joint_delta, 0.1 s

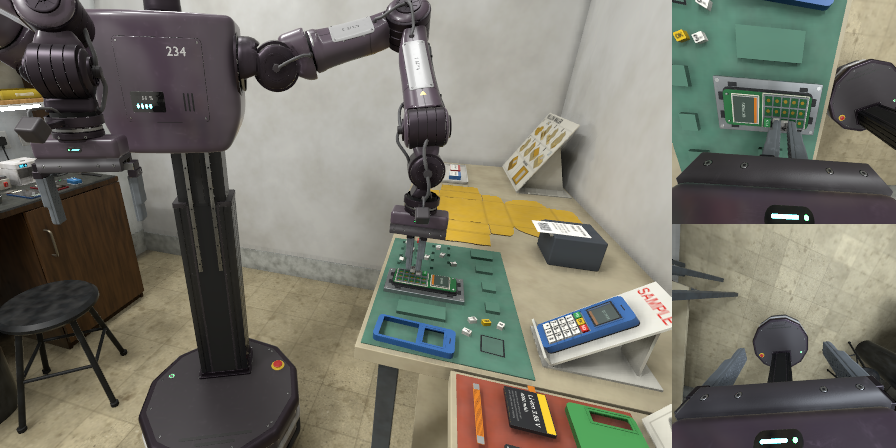R joints 130 22 -118 123 -60 24 -172, 370 -61 1058, 0 0 -100, 0 -100 0, 110. L joints -5 109 -34 110 -48 6 -99, 315 500 897, 0 0 -100, -44 -90 0, 9. Torso joints 781. Base. Camera 947 222 1276, -90 15 -40, 16 99 2

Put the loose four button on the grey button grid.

L491490510494493494497498 B500500500
